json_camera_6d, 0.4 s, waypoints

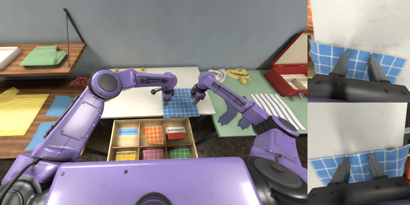R 287 -17 738, 0 53 85, 4 85 -53, 45. L 82 -10 733, 0 53 85, -4 -85 53, 46. Base. Camera 750, 0 -53 -85
{"right": {"position": [0.287, -0.017, 0.738], "rotation": [0.999, -0.033, 0.022, 0.039, 0.850, -0.526], "gripper": 0.045}, "left": {"position": [0.082, -0.010, 0.733], "rotation": [-0.999, 0.034, -0.017, -0.038, -0.847, 0.530], "gripper": 0.046}, "base": [0.000, 0.000, 0.000]}

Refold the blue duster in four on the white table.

{"right": {"position": [0.287, -0.016, 0.740], "rotation": [0.999, -0.033, 0.022, 0.040, 0.853, -0.520], "gripper": 0.036}, "left": {"position": [0.082, -0.009, 0.735], "rotation": [-0.999, 0.036, -0.014, -0.038, -0.847, 0.531], "gripper": 0.032}, "base": [0.000, 0.000, 0.000]}
